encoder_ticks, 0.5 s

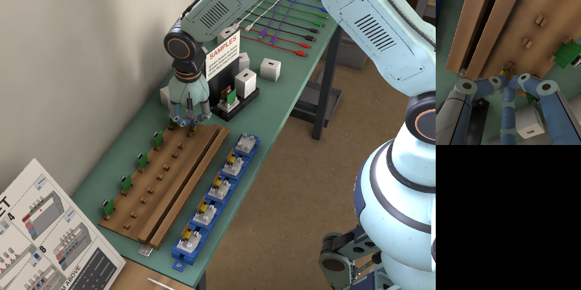R joints 8 34 102 1 37 4, 491 -68 46, 1 0 -100, 98 -21 1, 0, tips 0 -9 145, 6 4 144, -6 4 144. Torso joints 292. Base. Camera 215 805 1031, 15 -63 -76, -97 -23 0
2135,2435,3206,2065,2470,2088,0,0,-9,145,6,4,144,-6,4,144,292,0,0,2048

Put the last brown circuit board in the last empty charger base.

2131,2365,3249,2060,2502,2096,0,0,2,139,-8,-5,135,8,-5,135,292,0,0,2048
